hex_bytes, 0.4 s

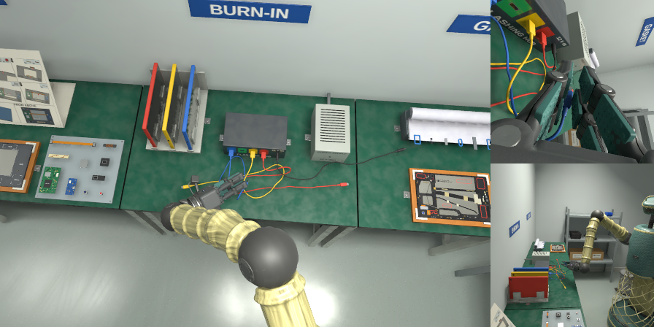R -24 1181 367, 82 20 54, 44 -82 -37, 11. Base. Camera 1306, 0 94 34, 100 0 0

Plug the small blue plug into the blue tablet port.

99564C5E47EEA27539FFF800800800
